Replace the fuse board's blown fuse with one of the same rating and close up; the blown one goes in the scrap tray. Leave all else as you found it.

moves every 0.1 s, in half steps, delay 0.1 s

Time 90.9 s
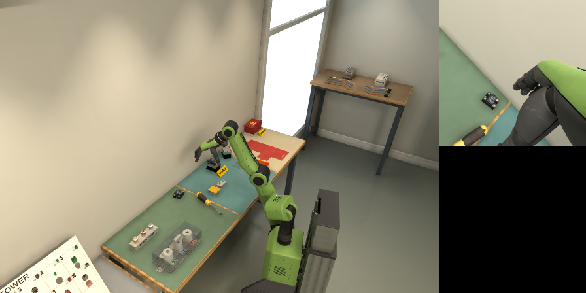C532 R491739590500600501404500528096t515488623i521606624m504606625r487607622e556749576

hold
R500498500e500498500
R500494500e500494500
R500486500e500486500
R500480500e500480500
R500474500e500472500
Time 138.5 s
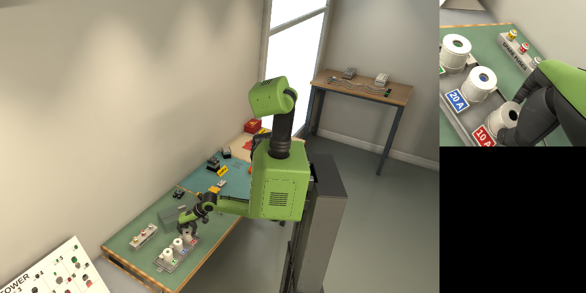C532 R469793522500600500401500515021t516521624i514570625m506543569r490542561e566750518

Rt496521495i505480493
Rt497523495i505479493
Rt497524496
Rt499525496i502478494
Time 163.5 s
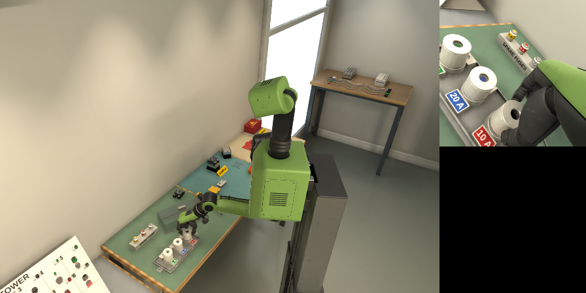C532 R469793522500600500401500516021t510522624i518570625m507544570r490541563e566750518

Rt498524496i504479494
Rt500525497
Rt502524497i498479494
Rt505523497i496479494
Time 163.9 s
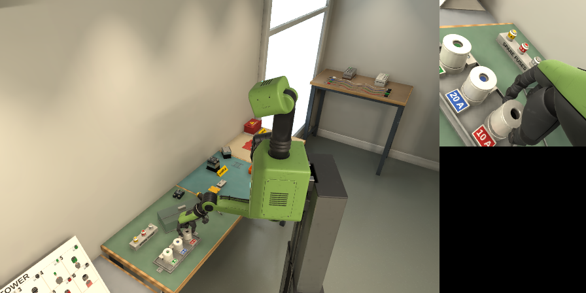C532 R469793522500600500401500516014t500526624i529567625m507544570r490541563e566750518

Rt495501500i505499500
Rt495498500i505502500
Rt498495500i502504500
Rt506493500i495507500
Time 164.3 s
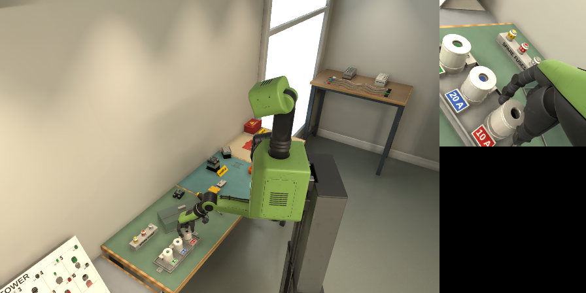C532 R469793522500600500401500516014t494526624i535566625m507544570r490541563e566750518

Rt515491500i486509500
Rt520492500i481508500
Rt516496499i486503500
Rt508506499i493493499
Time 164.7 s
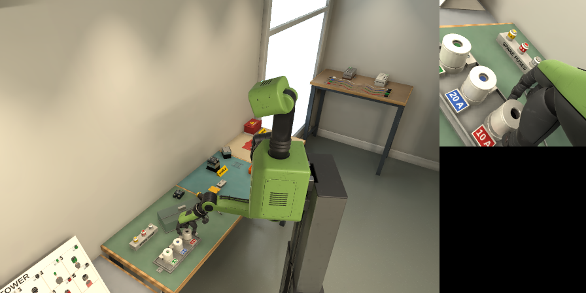C532 R469793522500600500401500516027t511518625i518576625m507544570r490541563e566750518

Rt503516498i500483498
Rt501521496i502479496
Rt496519496i503481496
Ri503481495
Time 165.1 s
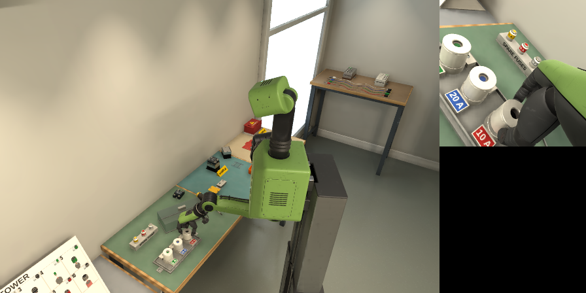C532 R469793522500600500401500516021t516522624i514571625m507544570r490541563e566750518

hold
Rt499519496i503481495
Rt499520496i504481495
Ri504481494
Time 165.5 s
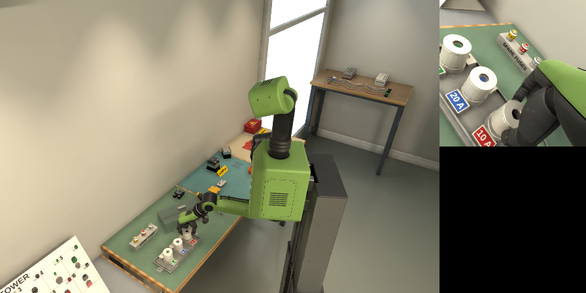C532 R469793522500600500401500516021t510522624i516570626m507544570r490541563e566750518

Rt500521495
Ri501481494
Rt502521496
Rt506517498i500486496
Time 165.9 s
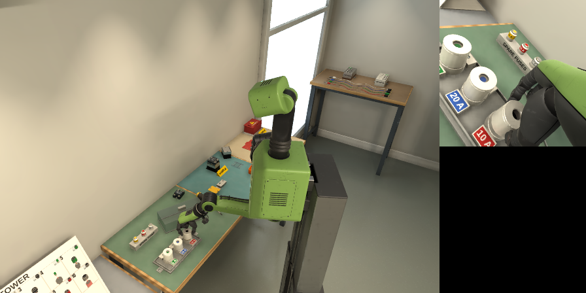C532 R469793522500600500401500516019t505523624i521569625m507544570r490541563e566750518

Rt504506500i500495499
Rt501496500i501505500
Rt500495500i501506500
Rt501495500i499505500
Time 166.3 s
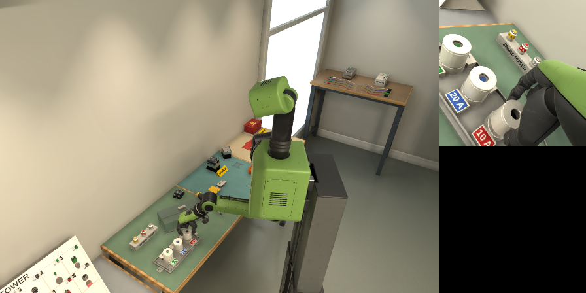C532 R469793522500600500401500516023t507521624i522572625m507544570r490541563e566750518

Rt504497500i496503500
Rt507498500i494502500
Rt501500500i499500500
Rt501500500i499500500m500500501
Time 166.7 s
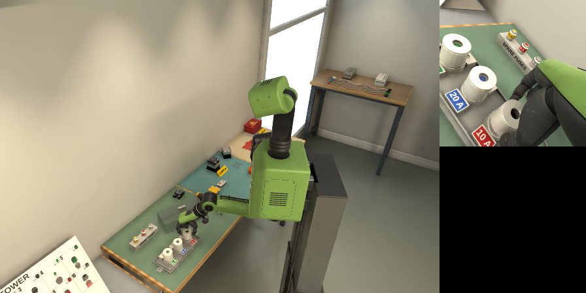C532 R469793522500600500401500516029t511517624i518576625m507544570r490541563e566750518

Rt503500500i497501500m500499504r500499503
Rm500499504
Rt503506500i498496500
Rt502505500
Rt501505500i500495500
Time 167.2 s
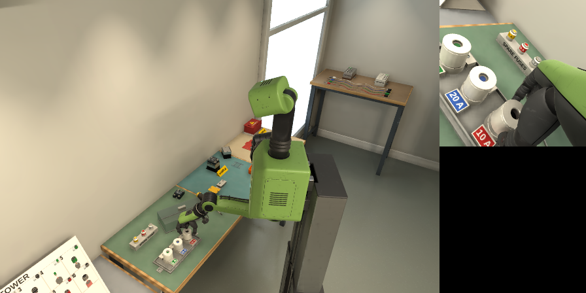C532 R469793522500600500401500516027t514518624i515576625m507543574r490540566e566750518

Rt501499500i500495500
Rt501506499i501495499
Rt501514497i502487497m500500498r500500498
Rt501523495i502481495m500500497r500500497
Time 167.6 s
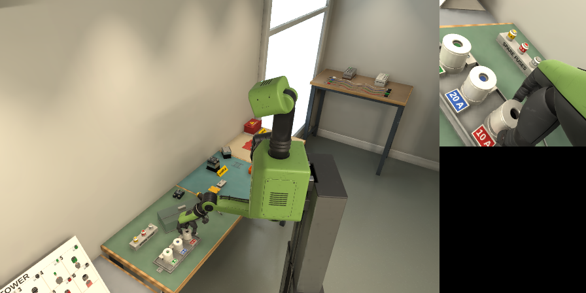C532 R469793522500600500401500516024t515519625i515572626m507543574r490540566e566750518

Rt501523495i502480495m500500497r500500497
Rt502523494i502479494m500500497r500500497
Rm500500497r500500497
R500498500m500500497r500500497
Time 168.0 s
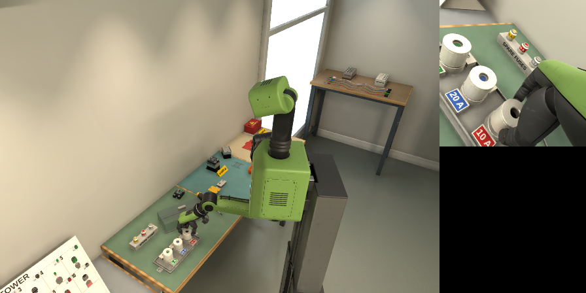C532 R469793522500600500401500516021t514522624i515571625m507543570r490541562e566750518

R500488500t502519496i503482496m500500497r500501497
R500476500t501512498i502489498m500500497r500501497
R500462500t501510498i502491498m500500497r500501497
R499454499500502500500m500500497r500501498
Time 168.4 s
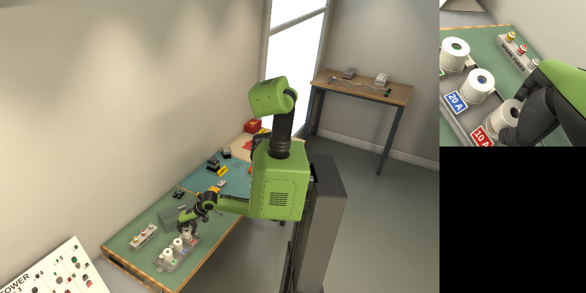C532 R469791522500600500401500516021t515522624i515572625m507544566r490541558e566750518

R499460499m500501498
R500472500t501510498r500501499
R500486500
R500496500
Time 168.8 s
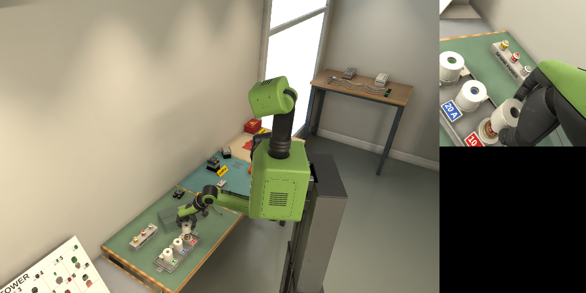C532 R469783522500600500401500516022t515521624i515572625m507544563r490543556e565750519

hold
hold
R513500507500502500500
R531500518501506501500
R553498532501510501500
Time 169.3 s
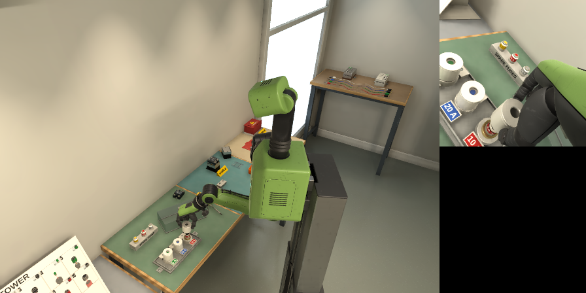C532 R470782523500600500401500517022t515521624i515572625m507544563r490543556e566750520

R571500545500514500500
R583502551500518500500
R583508551499516499500
R564536541
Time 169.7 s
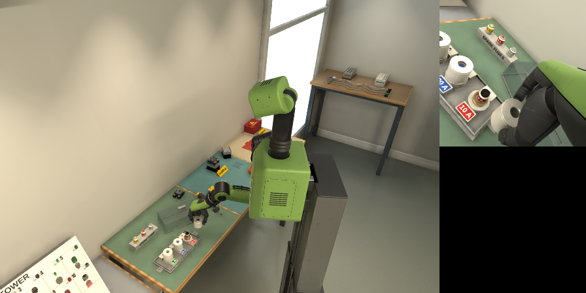C532 R484782531500600501404499527022t515521624i515572625m507544563r490543556e581743533

R541566528499500499500
R520576514500496500500
R506570503500494500500
R501550499t501512498i502488498
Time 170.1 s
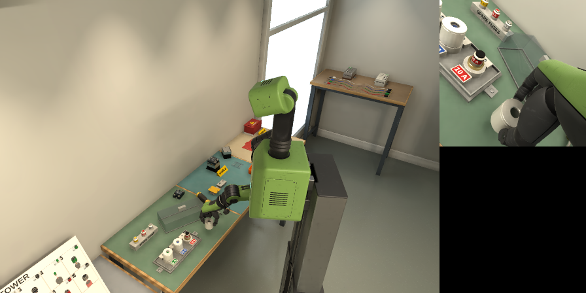C532 R494794538500600500404500529022t515521624i515572625m507544563r490543556e591736541

R499530499500498500500t501515497i502486497
R499514501t501516497i501485497
Ri501485497m500501499
Rt502516496i502484496
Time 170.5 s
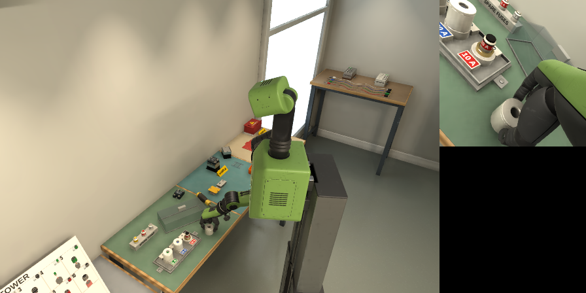C532 R494802538500600500404500527022t514522624i515572625m507544563r490543556e590737537

Rt502518496i503481496
Rt501515497i502485497
Rt500505499i500495499
Rt500499500i500501500
Rt500498500i500502500
Rt500497500i500503500
Rt500496500i500504500
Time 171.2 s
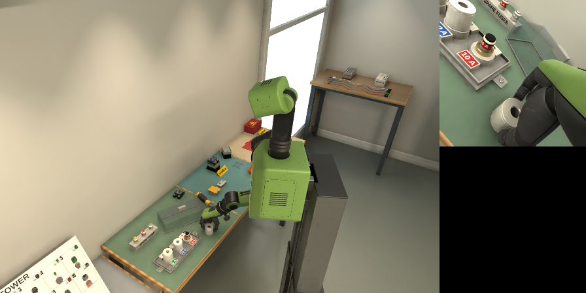C532 R495802538500600500404500527025t515520624i515574625m507545562r490543556e590737538

Rt500493500i500507500m500499505r500498504
Ri500505500m500499506r500499505
Rm500500506r500499505
Rm499500506r500499506
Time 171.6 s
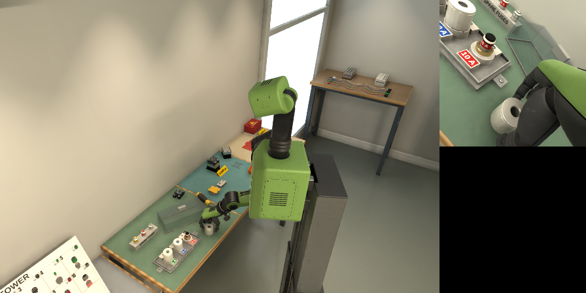C532 R495802538500600500404500527034t514513624i515581625m507544567r490542560e590737538

R499496499m499499505r500499505
R499482499m500499504
R499464499501500501500r500500502
R493442496
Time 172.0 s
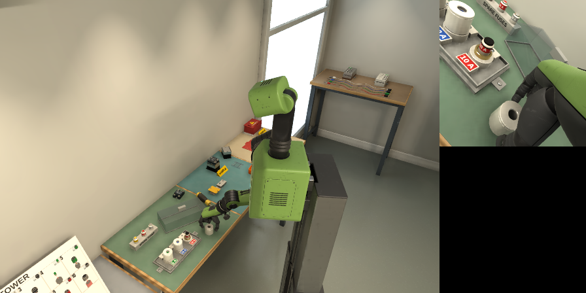C532 R494799538500600500404500528035t514513624i515581625m506544573r490540565e590737538

R483426488501502501500t501504500i500496500m500500501
R472438483494508506500t501505500i500495500
R466462480487514510500t500505500i500495500
R464482480481520512500t500504500i500495500
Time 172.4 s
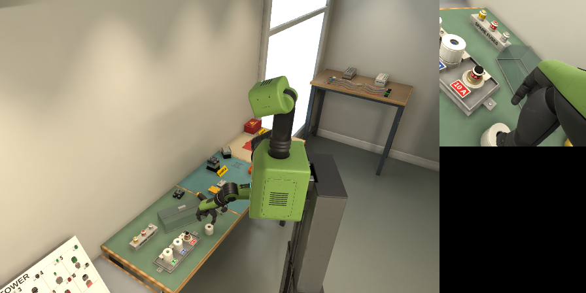C532 R490786535496600498405497532029t515516624i515577625m506544574r490540566e589737540

R464494480479520515500t500504500
R462498478477520514500i500497500
R461500477477520514500t501507499i501492499m500500498r500500498
R459500475477520514500t500502500i500498500m500500499r500499500
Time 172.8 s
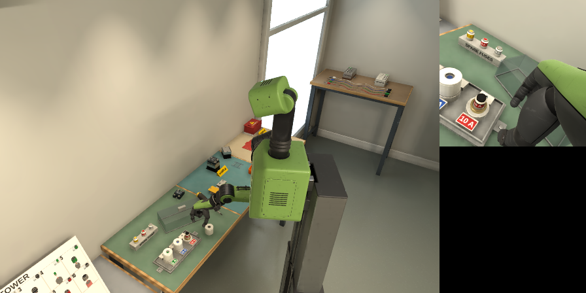C532 R481784530485597483412494547023t515520624i515572625m506543574r490540566e585741535

R461502477477520514500t500499500i500502500m500500501
R466504480480516511500m500500501r500500501
R475510485483512508500
R479516490489508505500
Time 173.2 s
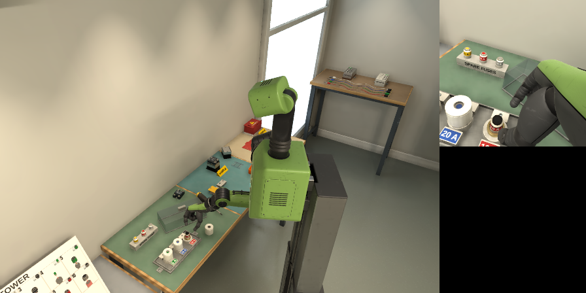C532 R473785524473592471419495559022t515521624i515573625m506543574r490540566e580744528

R483524491
R489530491500498500500
R493532496
R499532499
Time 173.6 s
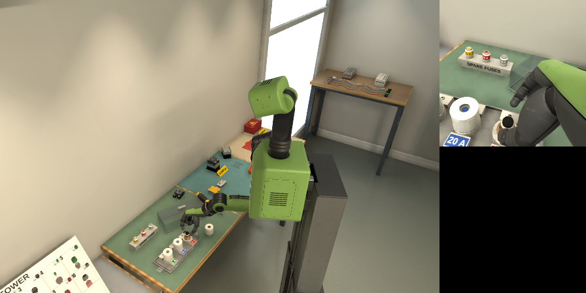C532 R469790522472591468420496560023t515521624i515573625m506543574r490540566e578746524

R500528500
R501518501
hold
R500500500500500500500
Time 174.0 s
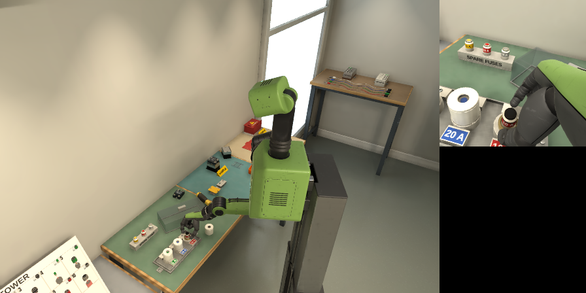C532 R469795523472590468420496560023t515521624i515573625m506543574r490540566e577746523

Rt500504500i500497500
Rt500505500i500496500
Rt500505500
Rt500504500i500496500
Rt500503500i500496500
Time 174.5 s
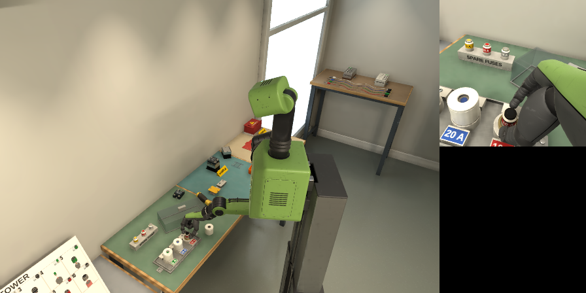C532 R469795523472590468420496560017t515525624i515570625m506543574r490540566e577746523

Rt499503500i499496500
Rt500503500i500496500
Rt500504500i500496500
Rt500504500i500495500
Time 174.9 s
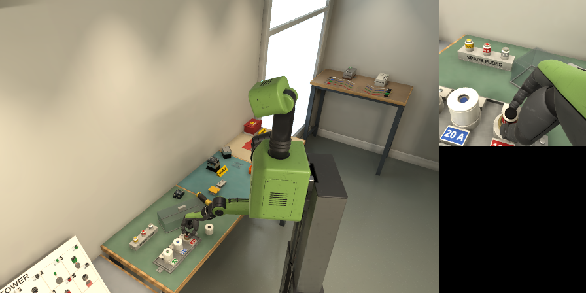C532 R469795523472590468420496560011t515529624i515565625m506543574r490540566e577746523

Rt500499500i500495500
Rt500503499i500497499
Rt500509497i501492497m500500498r500500498
Rt501516496i502489496m500500497r500500497
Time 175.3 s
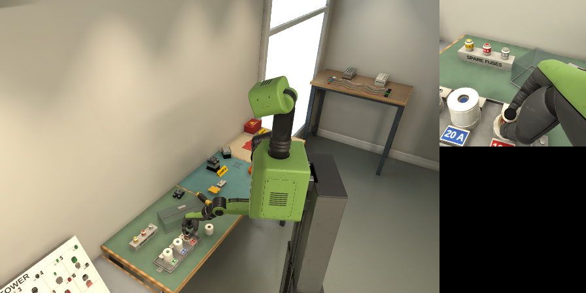C532 R469795523472590468420496560009t515529625i515562626m506543574r490540566e577746523

Ri502488496m500500497r500500497
Rt502514496m500500497r500500497
Ri502487496m500500497r500500497
R500500500m500500497r500500497
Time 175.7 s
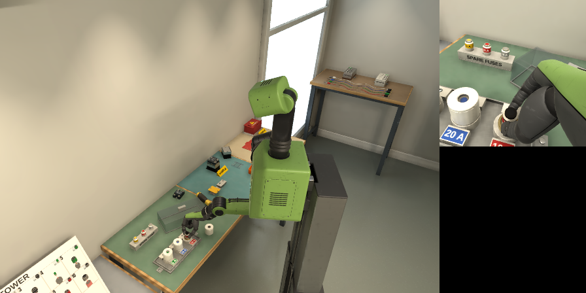C532 R469795523472590468420496560007t515531624i516562625m507544571r490540563e577746523

hold
Rm500500497r500501497
R500498500
R500486500m500500497r500501498
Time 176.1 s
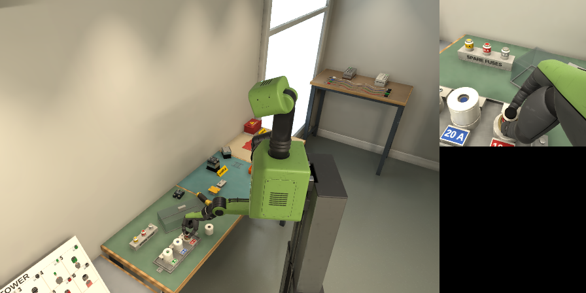C532 R469795522472590468420496560007t515531624i515562625m507544567r490541558e577746523

R500468500
R500444500m500501497r500501498
R500426500501500501500
R500420500
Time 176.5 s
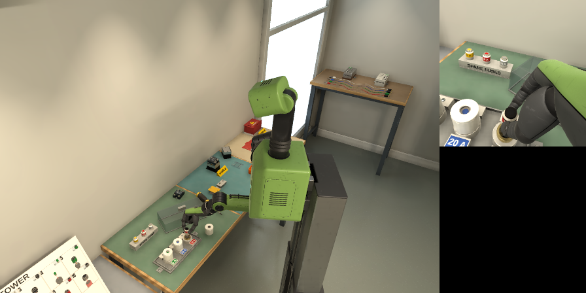C532 R469786523471591469420495560007t515531624i515562625m507544563r490542556e577746524

R500422497501502499500
R499438499
R499460499
R499480499
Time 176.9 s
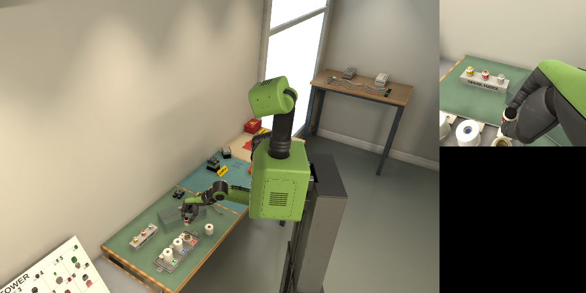C532 R469771523471591470421495561007t515531624i515562625m507545563r490542556e576746526

hold
hold
hold
B499500497
B498500489
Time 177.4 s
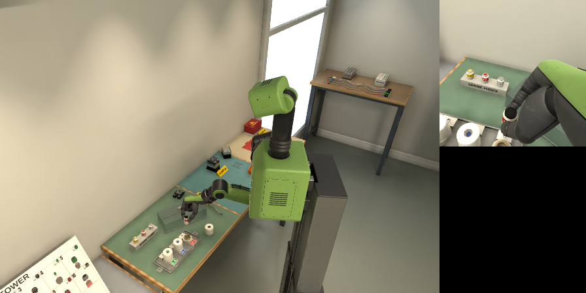C532 R469770523471591470421495561007t515531624i515562625m507545563r490542556e575746527

B495500477
B492500465
R504498501 B489500454
B487501445
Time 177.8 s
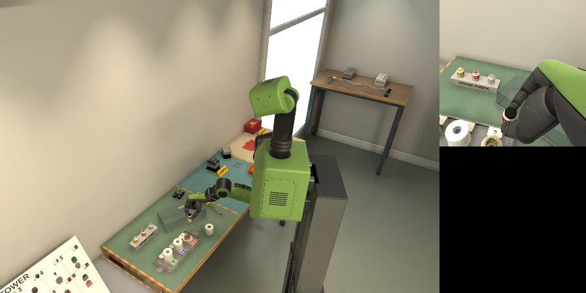C532 R474770528470591472425495566007t515531624i515562625m507545563r490542556e580746526

B486501436
R503500500 B485501431
B483501427
B482501423
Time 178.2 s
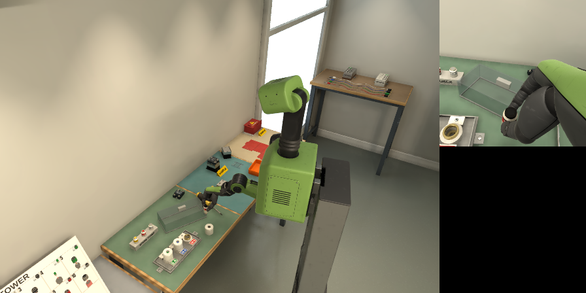C532 R494770543465591478438495579007t515531624i515562625m507545563r490542556e597746521

B482501422
R500498500501500501500 B483501424
B483501426
B484501431
